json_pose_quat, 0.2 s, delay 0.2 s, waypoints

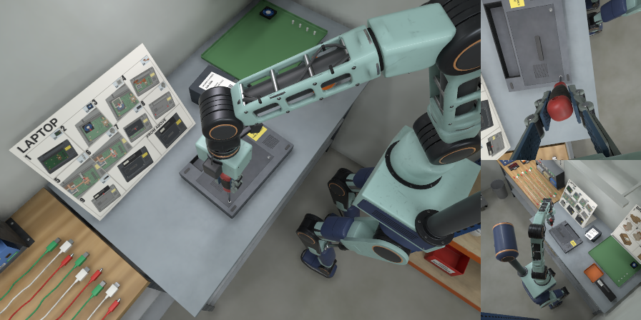R 378 363 193, 0 -1 -100, -100 -7 0, 31. Base. Camera 179 574 884, 27 -36 -89, -79 -61 0
{"arm": {"position": [0.378, 0.363, 0.193], "rotation": [0.001, 0.733, -0.680, 0.004], "gripper": 0.031}, "base": [0.000, 0.000, 0.000]}

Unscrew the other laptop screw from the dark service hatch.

{"arm": {"position": [0.376, 0.362, 0.191], "rotation": [0.003, 0.962, -0.274, 0.000], "gripper": 0.000}}
